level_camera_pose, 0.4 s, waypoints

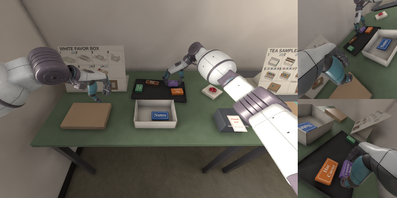R 170 558 681, 0 100 0, -100 0 2, 64, tips 21 15 153, 30 98 155, 6 100 154. L -221 418 412, 0 100 1, -44 1 -90, 31, tips 21 -33 153, 30 -84 154, 6 -84 155. Base. Head 0 47. Camera 1384, 0 73 68, 100 0 0
R543639420500600500400500502064t500500500i500500500m500500500 L445604353500600501456501410031t500500500i500500500m500500500 B500500500 E500500

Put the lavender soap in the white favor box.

R534626409500600500404500529049t502537493i499475495m501487497 Li499500500
